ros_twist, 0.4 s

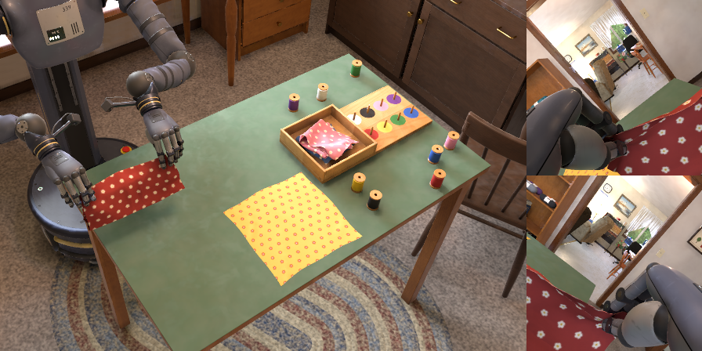R 690 -208 165, 53 8 -85, 84 11 53, 0, tips 15 41 125, 25 49 125, 5 50 127, -12 47 122, -28 49 110. L 693 7 166, 53 -8 -85, -84 13 -53, 0, tips 16 -42 125, 23 -51 126, 3 -49 126, -12 -47 122, -28 -49 110. Base. Camera 1648 -442 1310, -51 42 -75, 59 80 4

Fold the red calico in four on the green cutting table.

right_twist: {linear: {x: 0.006, y: 0.002, z: -0.014}, angular: {x: -0.01, y: 0.02, z: 0.00}}
right_gripper: {position: 0.000}
right_thumb: {thumb_x: 0.000, thumb_y: 0.000, thumb_z: 0.000}
right_index: {index_x: 0.000, index_y: 0.000, index_z: 0.000}
right_middle: {middle_x: 0.000, middle_y: 0.000, middle_z: 0.000}
right_ring: {ring_x: 0.000, ring_y: 0.000, ring_z: 0.000}
right_little: {little_x: 0.000, little_y: 0.000, little_z: 0.000}
left_twist: {linear: {x: 0.003, y: -0.001, z: -0.018}, angular: {x: -0.02, y: 0.02, z: 0.00}}
left_gripper: {position: 0.000}
left_thumb: {thumb_x: 0.000, thumb_y: 0.000, thumb_z: 0.000}
left_index: {index_x: 0.000, index_y: 0.000, index_z: 0.000}
left_middle: {middle_x: 0.000, middle_y: 0.000, middle_z: 0.000}
left_ring: {ring_x: 0.000, ring_y: 0.000, ring_z: 0.000}
left_little: {little_x: 0.000, little_y: 0.000, little_z: 0.000}
cmd_vel: {linear: {x: 0.000, y: 0.000}, angular: {z: 0.000}}
